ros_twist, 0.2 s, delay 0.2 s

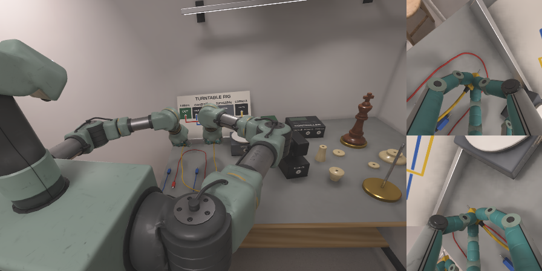R 686 -115 99, 53 7 -84, -84 -11 -54, 3, tips 0 -4 142, 11 4 145, -11 4 145. L 661 30 94, 52 0 -85, 85 1 52, 3, tips 0 5 142, 12 -4 145, -11 -4 145. Base. Camera -116 -290 629, 82 23 -51, 21 -97 -10

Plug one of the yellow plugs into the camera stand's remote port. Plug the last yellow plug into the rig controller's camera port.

right_twist: {linear: {x: -0.171, y: -0.014, z: 0.150}, angular: {x: -0.02, y: 0.02, z: -0.14}}
right_gripper: {position: 0.013}
right_thumb: {thumb_x: 0.000, thumb_y: -0.009, thumb_z: 0.001}
right_index: {index_x: 0.000, index_y: 0.000, index_z: 0.000}
right_middle: {middle_x: 0.000, middle_y: 0.000, middle_z: 0.000}
left_twist: {linear: {x: -0.185, y: 0.054, z: 0.111}, angular: {x: 0.01, y: 0.10, z: -0.16}}
left_gripper: {position: 0.012}
left_thumb: {thumb_x: 0.000, thumb_y: 0.000, thumb_z: 0.000}
left_index: {index_x: 0.000, index_y: -0.006, index_z: 0.000}
left_middle: {middle_x: 0.000, middle_y: -0.001, middle_z: -0.005}
cmd_vel: {linear: {x: 0.000, y: 0.000}, angular: {z: 0.00}}
